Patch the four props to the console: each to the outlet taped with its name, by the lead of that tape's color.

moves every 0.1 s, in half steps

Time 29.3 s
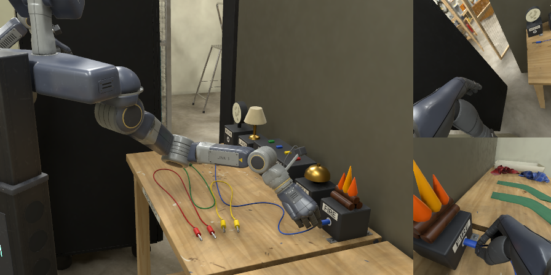C518 R581651526551584519535500406000t514537625i516552626m507545562r490543556l478542551e479620582 L364576669500600500450500413096t515512623i521394624m504394625r487393622l472396602e290569626

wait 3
R498500494
hold
hold
R498500494
hold
hold
Rt501510496i501491496m500499503r500499502l500499501
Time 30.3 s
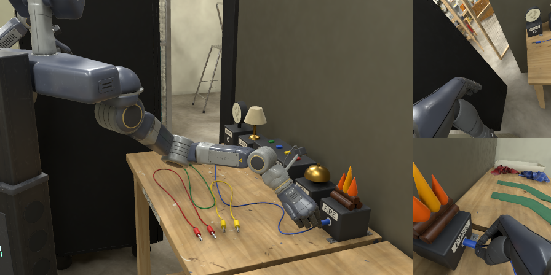C518 R581651526551584519535500406000t515537625i517552626m507545562r490543556l478542551e479621582 L364576669500600500450500413096t515512623i521394624m504394625r487393622l472396602e290569626

R496500495t500499499i499506500m500499506r500498506l501499502
R495498493t500491500i498515500m500498509r500499506l501498507
Rt500490500i499516500m500500506r500498508
R497496497t500490500m500500502r500499505l500499505
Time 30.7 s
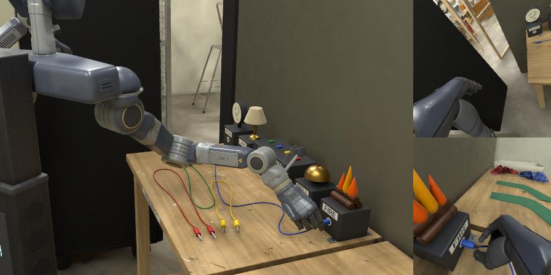C518 R580651525551584519535500406011t515528624i515565626m507544571r490541564l479540558e479621581 L364576669500600500450500413096t515512623i521394624m504394625r487393622l472396602e290569626

R496496500t500495500i500505500m500500502
R495494498t500499500i500501500m500500502r500500502l500500501
R491488495r500500501l500500501
R480468493m500500502
